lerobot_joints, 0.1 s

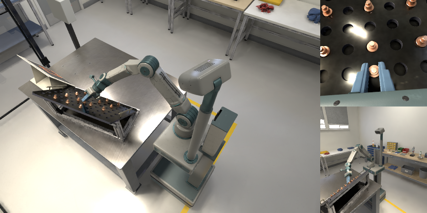R joints -2 39 15 91 69 26 135, 710 267 230, 46 65 -61, 16 -73 -66, 17. Torso joints 590. Base. Camera -199 626 1284, 35 -47 -81, -81 -59 -1
{"j1.pos": -2.2, "j2.pos": 39.0, "j3.pos": 15.1, "j4.pos": 90.6, "j5.pos": 68.9, "j6.pos": 26.2, "j7.pos": 135.1, "grip.pos": 15, "t1.pos": 589.6, "forward.pos": 0.0, "left.pos": 0.0, "turn_left.pos": 0.0}

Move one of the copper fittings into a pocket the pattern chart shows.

{"j1.pos": -2.2, "j2.pos": 39.0, "j3.pos": 15.1, "j4.pos": 90.6, "j5.pos": 68.9, "j6.pos": 26.2, "j7.pos": 135.1, "grip.pos": 31, "t1.pos": 589.6, "forward.pos": 0.0, "left.pos": 0.0, "turn_left.pos": 0.0}
